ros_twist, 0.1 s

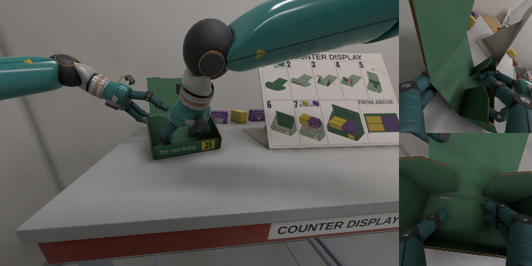R 530 98 22, 53 32 -78, 60 -80 8, 66, tips 0 -42 145, 12 41 146, -12 42 146. L 589 187 80, 34 -79 -50, -56 -60 57, 70, tips 0 44 145, 12 -43 146, -12 -43 147. Base. Head 7 19. Camera 194 11 159, 94 11 -32, 12 -99 0

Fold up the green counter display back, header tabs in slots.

right_twist: {linear: {x: 0.000, y: 0.000, z: 0.000}, angular: {x: 0.00, y: 0.00, z: 0.00}}
right_gripper: {position: 0.072}
right_thumb: {thumb_x: 0.000, thumb_y: 0.000, thumb_z: 0.000}
right_index: {index_x: 0.000, index_y: 0.000, index_z: 0.000}
right_middle: {middle_x: 0.000, middle_y: 0.000, middle_z: 0.000}
left_twist: {linear: {x: -0.092, y: 0.034, z: 0.012}, angular: {x: -0.04, y: -0.66, z: -1.22}}
left_gripper: {position: 0.110}
left_thumb: {thumb_x: 0.000, thumb_y: 0.089, thumb_z: 0.001}
left_index: {index_x: 0.000, index_y: -0.120, index_z: -0.008}
left_middle: {middle_x: 0.000, middle_y: -0.061, middle_z: 0.003}
cmd_vel: {linear: {x: 0.000, y: 0.000}, angular: {z: 0.00}}
head: {pan: 0.00, tilt: 0.00}
